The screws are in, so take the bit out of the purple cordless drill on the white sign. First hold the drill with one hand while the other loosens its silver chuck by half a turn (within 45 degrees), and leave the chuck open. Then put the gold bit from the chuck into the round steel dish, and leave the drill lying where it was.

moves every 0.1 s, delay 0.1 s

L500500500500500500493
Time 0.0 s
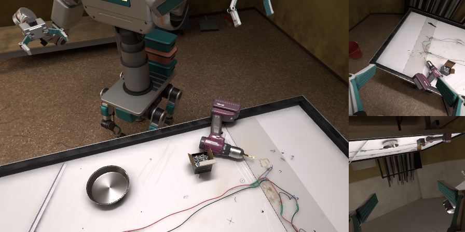C547 R375643477565507425576500565144e330695589 L579611469536573442413503450144e494553450

L506498492501501500500
L515496480504504500488
L521499464507507499500
L522506449509510499494
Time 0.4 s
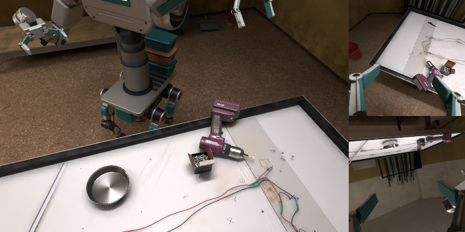C547 R375643477565507425576500565144e330695589 L582610465534575443412505453130e495555448

L515517441510512499500
L505527437511513499493
L495537440511513499500e486548470
L486544444510514499494e482551472
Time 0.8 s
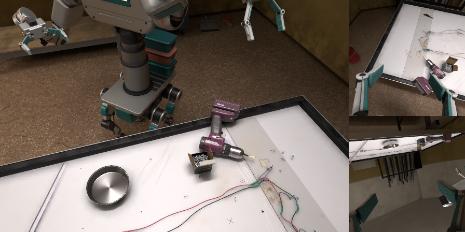C547 R375643477565507425576500565144e330695589 L585616447528581449407510466116e493567439

L479550450510514500500e476550476
L474554455509514500493
L469556461509513500500
L466558467509513501493
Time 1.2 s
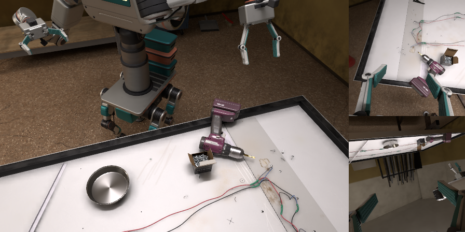C547 R375643477565507425576500565144e330694589 L578632432521586454403513481103e486582432

L464559473509514501500
L463560478508514501493
L461561483508514501500
L460562487508514502494
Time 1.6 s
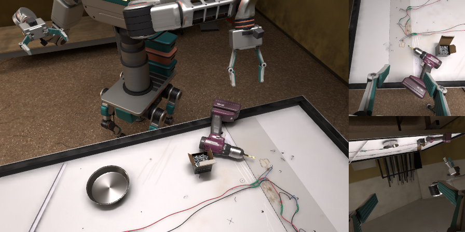C547 R375643477565507425576500565144e330694589 L569648425515590459401514494088e478593431

L460562491508514502500
L462562495508513502493
L465560499507512502500
L470555500506511502493
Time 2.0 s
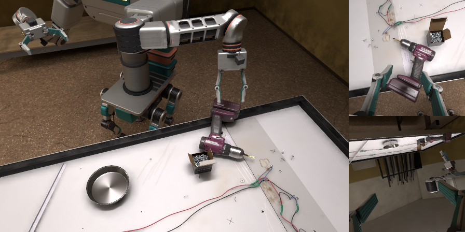C547 R375643477565507425576500565144e330694589 L557667422508593465401512509075e469606432

L476548501504509502500
L482541501
L488530501e491528505
L493518500501501500500
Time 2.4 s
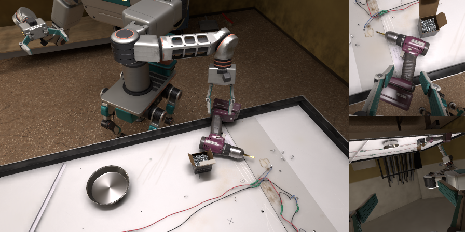C547 R375643477565507425576500565144e330694589 L549683422503595469402510519068e462619434

hold
hold
hold
hold
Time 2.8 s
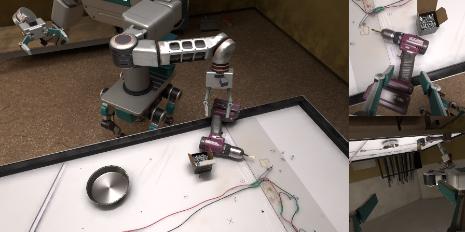C547 R375643477565507425576500565144e331694589 L548685422504595469402510519068e461622435

L501510499
L502521498499500500500
L502532496
L502536494
L502535493
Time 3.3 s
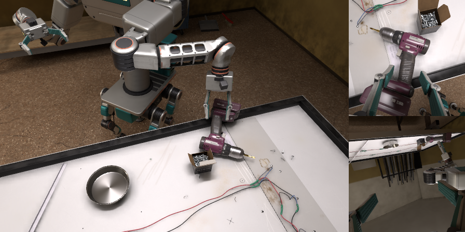C547 R375643477565507425576500565144e331694589 L548691421503595469402510519068e462629435

L501532493
L501526494
L501520495
L500513497
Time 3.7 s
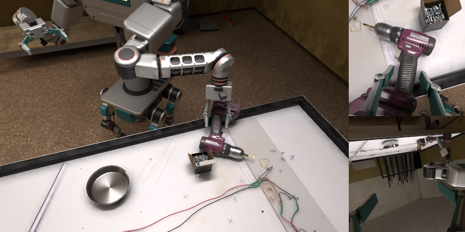C547 R375643477565507425576500566144e331694589 L549700419503595469402510519068e462638437

hold
hold
L500501500500500500460
L500500500500500500460
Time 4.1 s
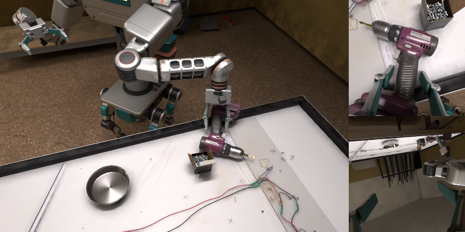C547 R375643477565507425576500566144e331694589 L549703418503595469402510519068e462639437

L501500500500500500460
L501500500500500500460
L500500500500500499490
L500500500500500499490
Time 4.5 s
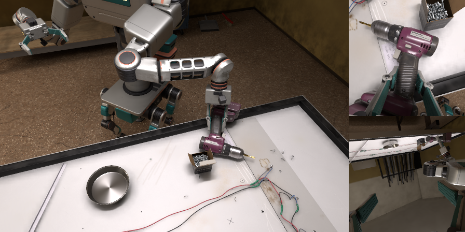C547 R375643477565507425576500565144e331694589 L549703418503595469402510519043e462639437

L500500500500500500490
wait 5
L500495500
L501490500
L501481500
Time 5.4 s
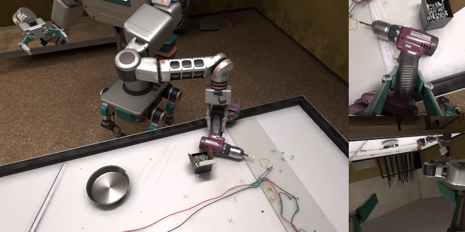C547 R375643477565507425576500565144e331694589 L549703418503595469402510519043e462639437

L501471499500499499500
L505468496500494497500
L509468496501487497500
L512473494502481497500
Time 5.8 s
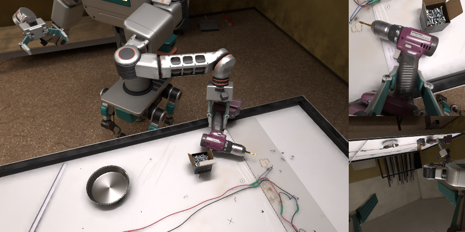C547 R375642477565507425576500565144e331694589 L550695418505596471401510514043e462634436

L513477493503477497500
L511480494503476497500
L509483494504475498500
L506484494503475498500
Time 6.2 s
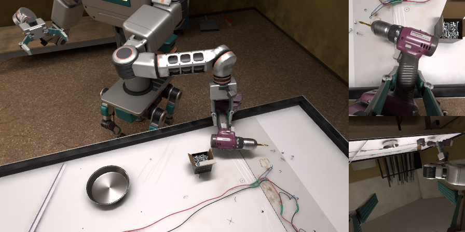C547 R375643477565507425576500565144e331694589 L554690415513597478401511489043e461636437

L505485495503475499500
L503485495503475499500
L501485495503475499500
L499486496503475500500
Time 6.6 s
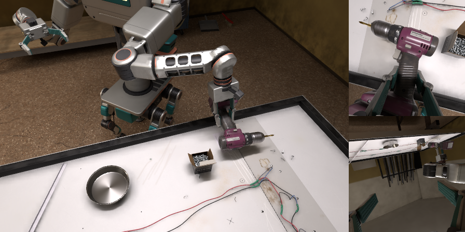C547 R375643477565507425576500565144e331694589 L555687414518598487408512463043e461637437

L498487496503475500500
L496488496503475501500
L495488496503475501500
L494488496502475501500
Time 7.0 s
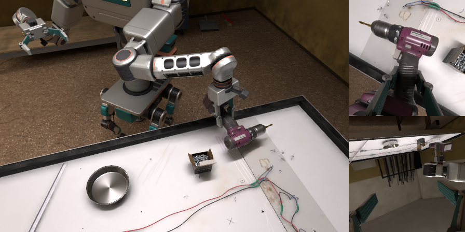C547 R375643477565507425576500565144e331694589 L554685412519598495420513442043e462637437

L492488495502475501500
L490489495502475502500
L489489495502475503500
L488489495502475504500
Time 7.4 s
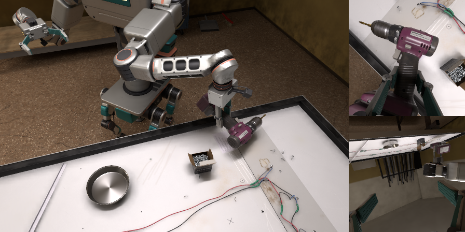C547 R375643477565507425576500565144e331694589 L552682410516599503441512420043e463636436

L487489495501475504500
L485489494502475504500
L483490494502475505500
L481490493502476505500
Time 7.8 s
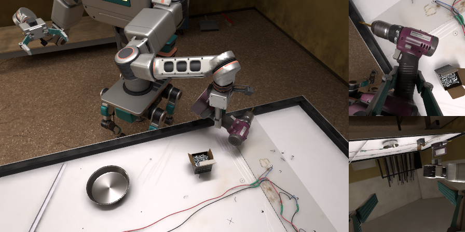C547 R375643477565507425576500565144e331694589 L547680409509599509464511407043e465633434

L480490493501476506500
L478490492501476507500
L477490492502475507500
L475491491502476508500
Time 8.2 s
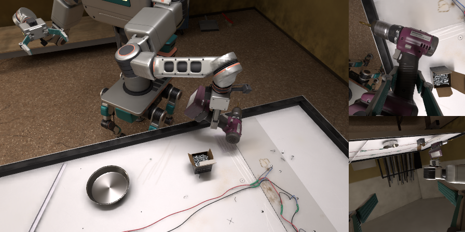C547 R375643477565507425576500565144e331694589 L541679406499599511489510401043e466630433

L474491490502476508500
L472491490502476509500
L471491489503476510500
L469490488503477511500e499476498
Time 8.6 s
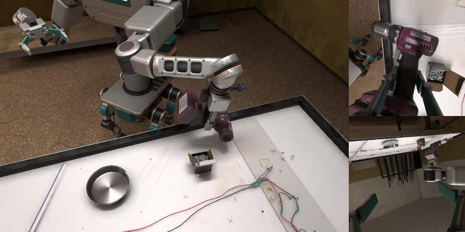C547 R375643477565507425576500565144e331694589 L533677403486599510515512402043e466626433

R500500498500500500489 L468490488503477511500e498473499
R504503485501499502500 L465490487503478512500e497468500
R508507469502498504478 L464490486504478512500e497467501
R516509452503497506500 L462490484505478513500e498468501
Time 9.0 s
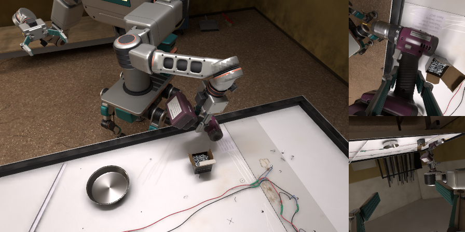C547 R375643475566508425575500566125e330694588 L524676400474596508534517408043e466621432

R524509441504496508489 L461491483505478514500e499468501
R532507438504496510500 L459490482506479514500e499467502
R539504438505495512489 L457490481506479515500e500470502
R546501442506494513500 L455489480507480515500e501472502
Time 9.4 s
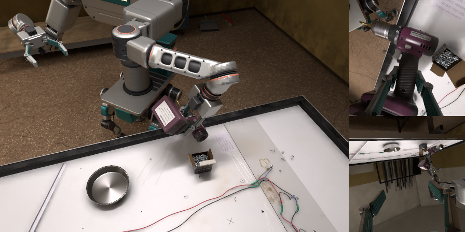C547 R382646457568516428572504569107e327692570 L512675395459591505552527419043e465612433

R551499445506494514489 L454489479508481516500e501474503
R556498449507493515500 L452489478509481516500e503475502
R559498453507492516489 L451488477509482517500e504480501
R562500458507491516500 L450489476510483517500e505484500
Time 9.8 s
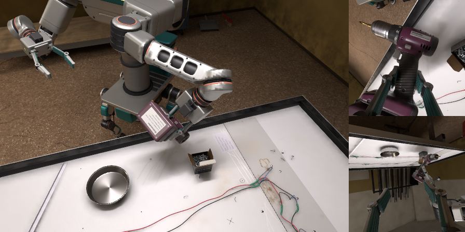C547 R398646440570530435566509575084e327683545 L498673388445583501562542434043e464605434

R564504461507491517489 L450488475511484517500e504489500
R564509463507491516500 L452489475512485516500e505491499
R563513465507491515500 L455489476511487515500e504495499
R557517468507492513500 L461489479510489513500e506494498
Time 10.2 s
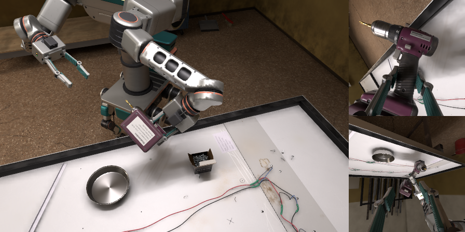C547 R419648426569548446555513583066e335666518 L481670380430572499564561453043e465602434

R551518471505493511500 L468491483508492511500e506494498
R541518476503495507500 L479492489506495508500e507493498
R533516481502497504500 Le506495498
R521511488
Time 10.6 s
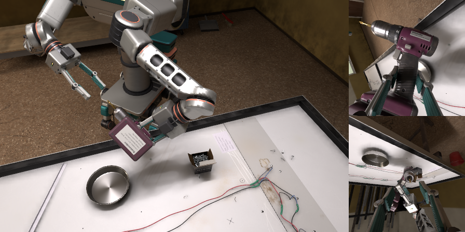C547 R433653418568557453548514587066e346658507 L473669375424565499561570462043e465601434

L499495500
R504502498
L500496501501500502500
hold
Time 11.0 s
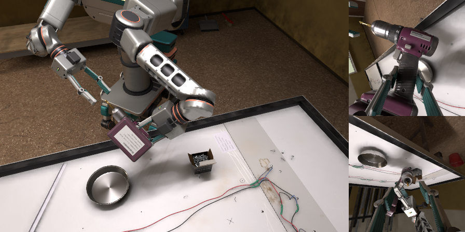C547 R436655416568558454547514587066e348658506 L472669375424565499561570463043e465601434

hold
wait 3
R500498501 L501495501
hold
hold
